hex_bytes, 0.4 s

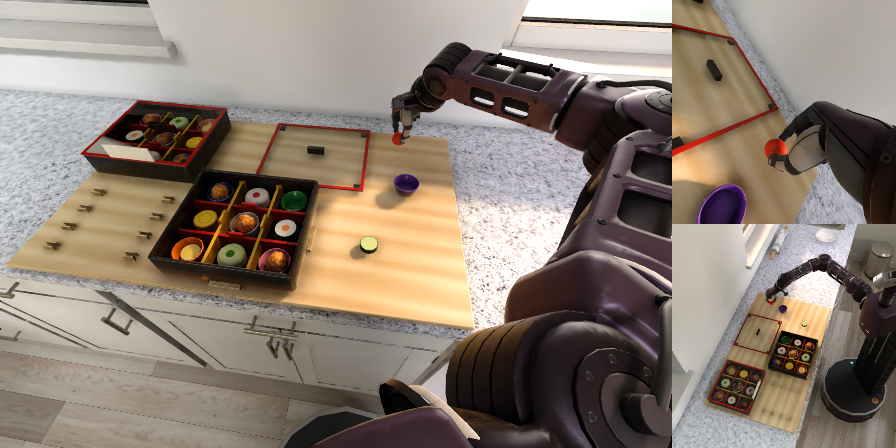R 140 395 565, 1 100 0, -26 0 97, 12, tips 13 22 105, 13 55 105, 5 37 55, -9 35 49, -18 34 44. Base. Camera 1420, 0 79 62, 100 0 0

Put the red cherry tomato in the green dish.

C5B6E37F87F17F072EFFF800800800800800800800800800800800800800800800800800800
